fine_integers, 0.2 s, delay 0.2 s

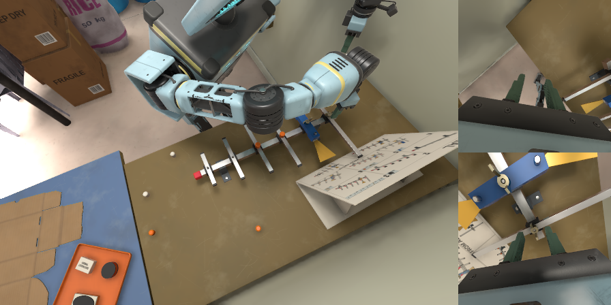R 525 89 127, 0 0 -100, -72 69 0, 42. L 442 341 192, 0 0 -100, 17 -99 0, 40. Base. Camera 539 -465 779, -31 28 -91, 80 59 -9
52503,8931,12685,12338,-28890,-7,4226,44179,34062,19169,-31292,-2704,-18,4000,0,0,0

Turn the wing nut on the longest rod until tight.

52515,8941,12728,23131,-21263,-8,4226,44183,34067,19165,-31290,-2705,7,4000,1,0,0
